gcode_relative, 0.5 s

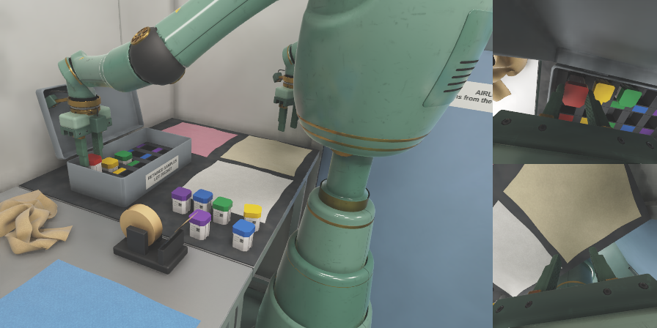R 264 -68 130, 0 0 -100, 0 -100 0, 49. L 441 467 84, 0 0 -100, 41 -91 0, 35. Base. Camera -351 743 455, 63 -66 -42, -69 -72 9

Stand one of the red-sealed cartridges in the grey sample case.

T2 G91 G1 X-0.3 Y-0.1 Z-12.6 A0.0 B0.0 C0.0 S29.2
